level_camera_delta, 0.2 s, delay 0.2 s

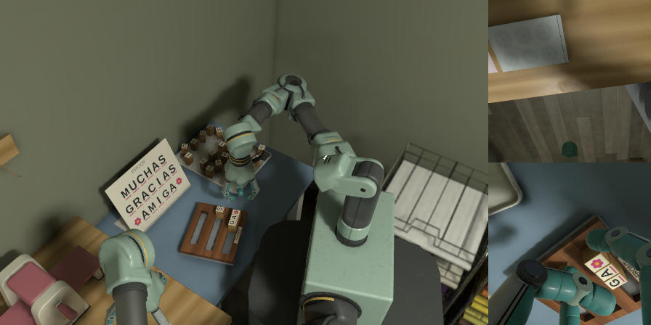R -15 1075 872, -1 100 -1, 8 -1 -100, 35, tips 0 27 106, 22 13 147, -21 12 146. L -203 913 411, 0 100 0, 23 0 97, 142, tips 0 82 147, 71 -41 147, -71 -41 147. Base. Camera 1161, 0 73 68, 100 0 0

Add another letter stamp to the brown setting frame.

R532501623501436500500t500500500i500500500m500500500 L500500500500500500500 B500500500
